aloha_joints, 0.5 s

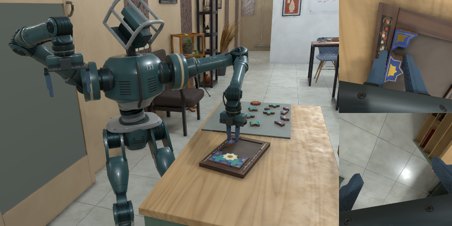R joints -25 134 46 93 -49 98 -147, 412 -290 1154, 0 0 -100, 0 100 0, 110. L joints -45 106 26 120 -91 67 167, 358 365 833, 1 0 -100, 80 60 1, 26. Torso joints 329. Base. Camera 1427 -256 1384, -90 28 -32, 31 95 -5
[-0.782, 1.851, 0.452, 2.094, -1.580, 1.165, 2.908, 0.24, -0.432, 2.347, 0.810, 1.624, -0.861, 1.717, -2.559, 1.00, 0.329, 0.000, 0.000, 0.000]

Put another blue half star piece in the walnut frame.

[-0.531, 1.562, 0.430, 2.091, -1.647, 1.477, 2.803, 0.38, -0.433, 2.347, 0.810, 1.623, -0.861, 1.718, -2.559, 1.00, 0.329, 0.000, 0.000, 0.000]
